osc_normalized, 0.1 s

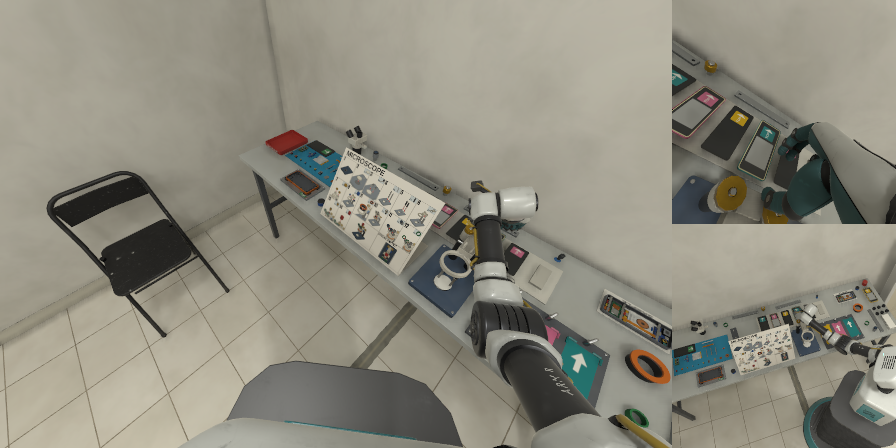R 608 -435 185, 1 1 -100, 70 -71 0, 47, tips 22 17 124, 24 80 125, 7 80 125, -10 40 66, -22 39 59. Base. Camera 71 5 783, 65 7 -76, 10 -99 0

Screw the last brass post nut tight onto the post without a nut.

[-0.018, -0.019, 0.003, 0.000, 0.000, 0.000, 0.07, -0.009, 0.001, 0.002, 0.000, 0.000, 0.000, 0.000, 0.000, 0.000, 0.000, 0.000, 0.000, 0.000, 0.000, 0.000, 0.000, 0.000, 0.000]
